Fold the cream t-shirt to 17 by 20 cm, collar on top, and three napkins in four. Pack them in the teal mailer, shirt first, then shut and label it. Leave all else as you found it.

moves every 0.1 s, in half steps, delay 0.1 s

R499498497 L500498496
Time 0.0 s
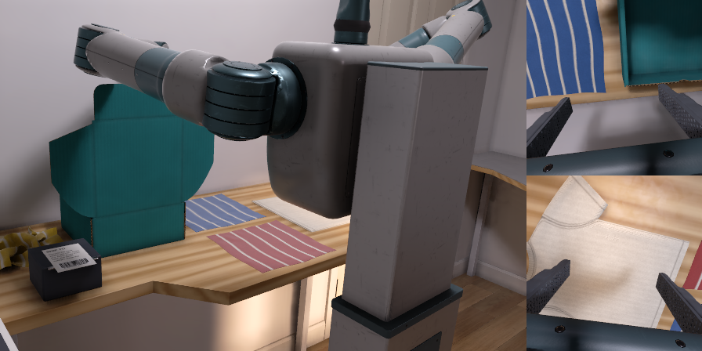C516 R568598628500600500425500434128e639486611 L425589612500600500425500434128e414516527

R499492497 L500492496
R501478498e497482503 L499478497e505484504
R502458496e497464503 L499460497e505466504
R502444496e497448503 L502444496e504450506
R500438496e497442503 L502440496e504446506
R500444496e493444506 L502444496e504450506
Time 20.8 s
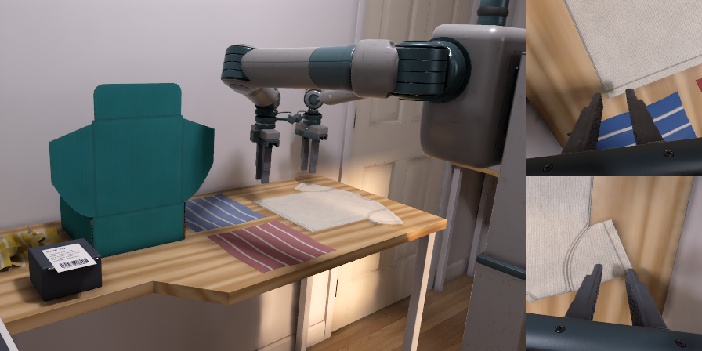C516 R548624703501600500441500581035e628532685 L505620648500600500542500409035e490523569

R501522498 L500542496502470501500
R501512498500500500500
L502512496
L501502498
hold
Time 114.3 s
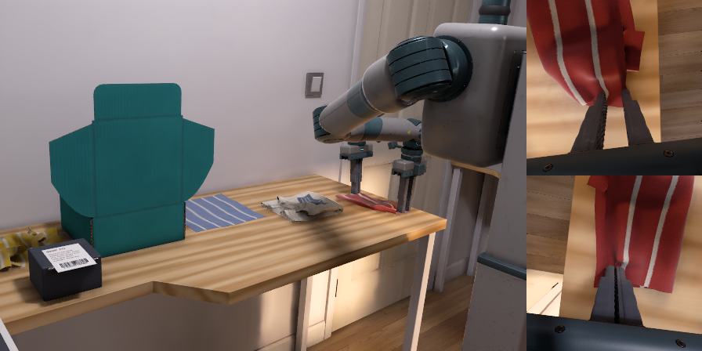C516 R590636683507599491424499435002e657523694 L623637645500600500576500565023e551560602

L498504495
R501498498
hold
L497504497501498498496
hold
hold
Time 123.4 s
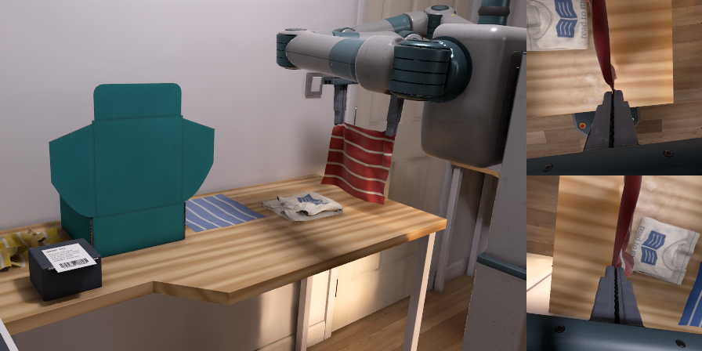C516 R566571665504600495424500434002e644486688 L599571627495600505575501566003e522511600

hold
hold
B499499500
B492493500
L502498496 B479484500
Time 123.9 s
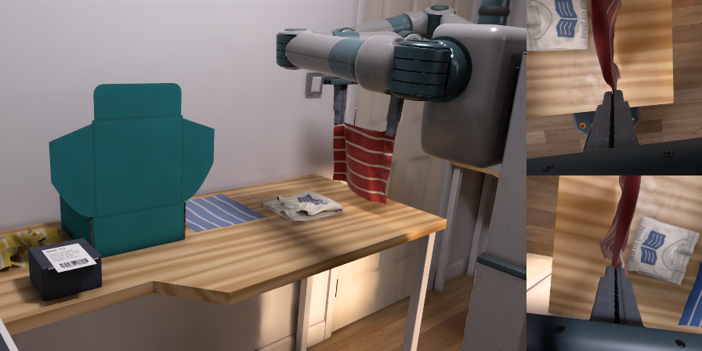C516 R566571665504600495424500434002e644486688 L599571627495600505575501566003e522511600

B468475500
B463470500
B464470500
B470476500
B483486500
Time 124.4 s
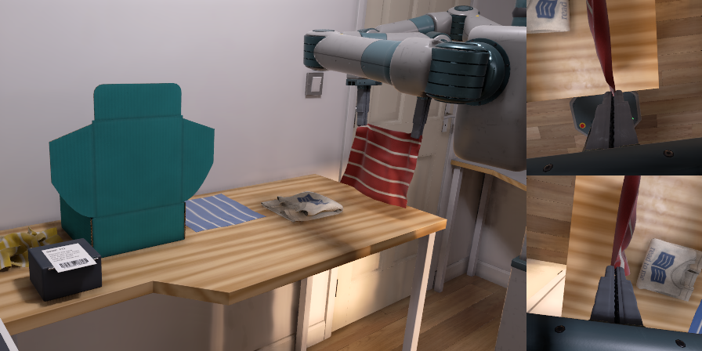C516 R584570662504600495424500434002e664485684 L618571623495600505576500566003e542510597

hold
hold
hold
hold
hold
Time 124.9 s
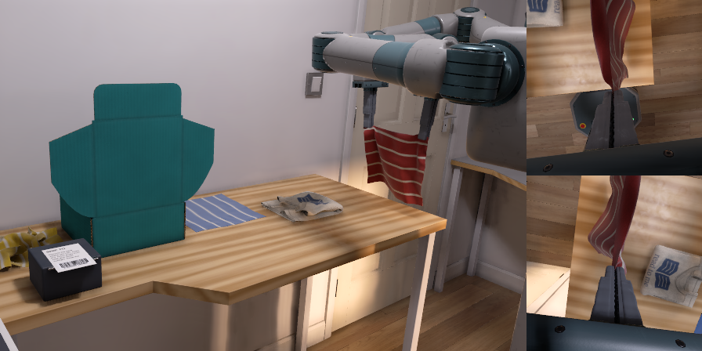C516 R589572661505600494425500434002e668486683 L622572623496600505575500566003e546511595

hold
hold
hold
hold
hold
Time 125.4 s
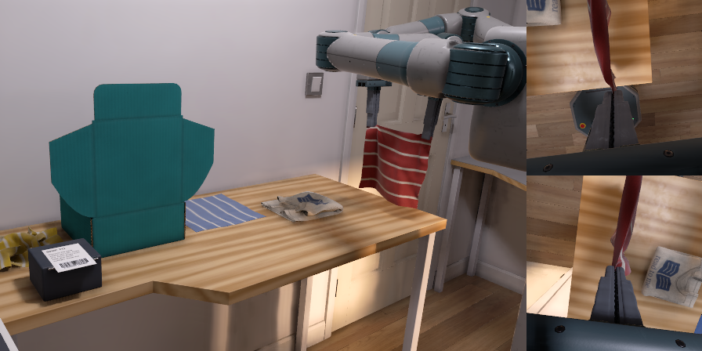C516 R592571661504600495424500435002e669486683 L625571622495600505575501566003e547511595

hold
R503496497
hold
hold
hold
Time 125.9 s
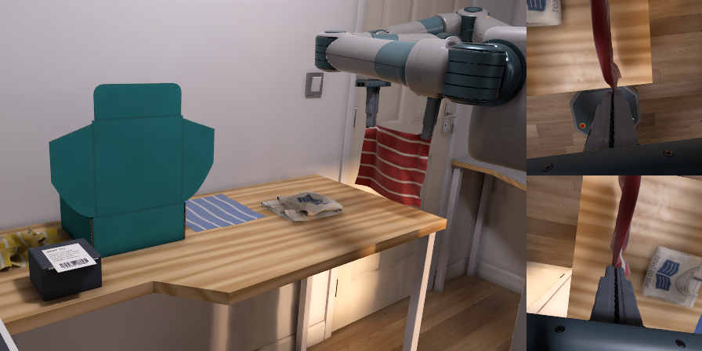C516 R592571661504600495424500434002e669486683 L625571622495600505575501566003e547511596

hold
hold
R502498496
hold
hold
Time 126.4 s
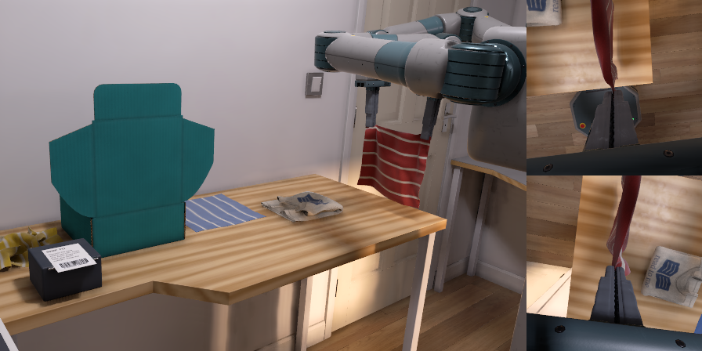C516 R591571661504600495424500434002e669486683 L625571622495600505575501566003e547511596

hold
hold
hold
hold
hold
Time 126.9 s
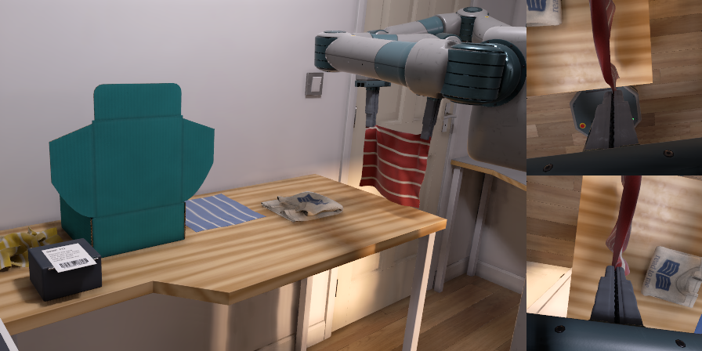C516 R591571661504600495424500434002e669486683 L625571622495600505575501566003e547511596

hold
hold
hold
hold
hold
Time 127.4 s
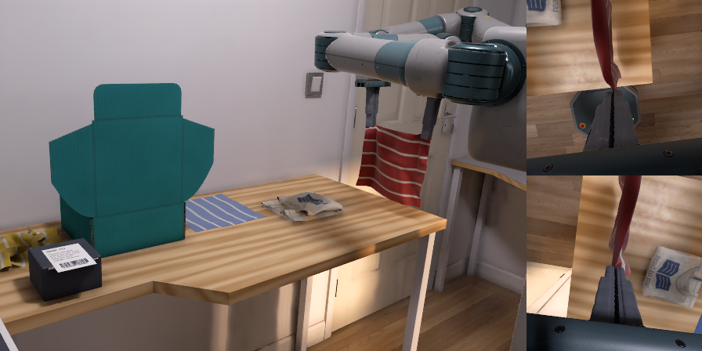C516 R591571661504600495424500434002e669486683 L625571622495600505575501566003e547511596

hold
hold
hold
hold
hold
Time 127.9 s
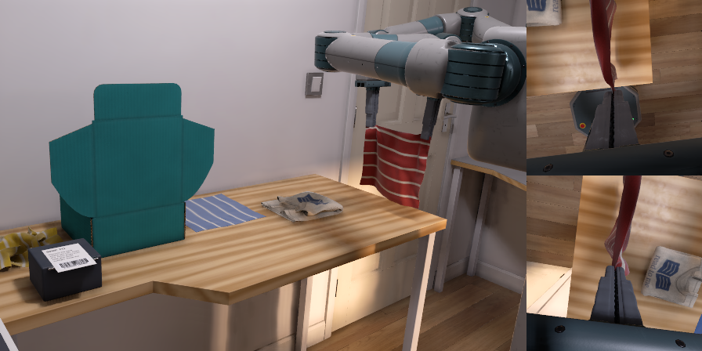C516 R591571661504600495424500434002e669486683 L625571622495600505575501566003e547511596

hold
hold
hold
hold
hold
